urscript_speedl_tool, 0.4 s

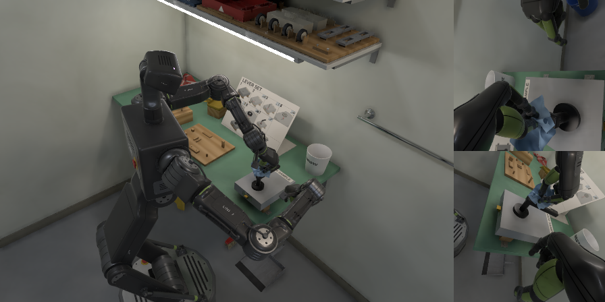R 293 1026 929, 1 100 0, -25 0 97, 40, tips 15 9 125, 15 85 125, 6 44 74, -10 40 66, -21 39 59. L 202 990 1107, -16 93 34, -98 -17 0, 0, tips 15 -37 125, 24 -48 125, 3 -45 125, -10 -43 56, -22 -42 51. Base. Camera 1147, 2 63 78, 100 -4 0

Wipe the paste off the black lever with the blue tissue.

speedl(in_tool([0.001, 0.000, 0.000, 0.00, 0.00, 0.00]), a=5) # right
rq_move(147) # right
set_thumb([0.000, 0.000, 0.000]) # right
set_index([0.000, 0.000, 0.000]) # right
set_middle([0.000, 0.000, 0.000]) # right
set_ring([0.000, 0.000, 0.000]) # right
set_little([0.000, 0.000, 0.000]) # right
speedl(in_tool([-0.046, -0.054, 0.006, 0.00, 0.00, 0.00]), a=5) # left
rq_move(255) # left
set_thumb([0.000, 0.000, 0.000]) # left
set_index([0.000, 0.000, 0.000]) # left
set_middle([0.000, 0.000, 0.000]) # left
set_ring([0.000, 0.000, 0.000]) # left
set_little([0.000, 0.000, 0.000]) # left
set_base([0.000, 0.000, 0.000])
